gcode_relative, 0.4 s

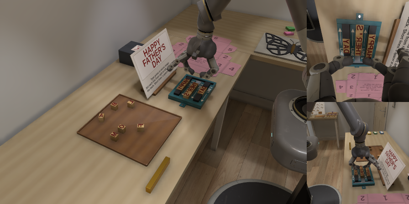R 461 -232 88, 6 -1 -100, 99 -14 6, 24, tips 0 -24 157, 30 114 165, 0 23 161, -30 115 164. Camera 294 713 697, 28 -73 -63, -93 -36 0

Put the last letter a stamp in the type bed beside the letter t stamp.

G91 G1 X-16.5 Y74.0 Z22.5 A0.0 B0.0 C0.0 S23.0
M100 (index) 0.0 5.9 -4.5
M100 (middle) 0.0 -1.2 0.1
M100 (ring) 0.0 3.8 -2.9
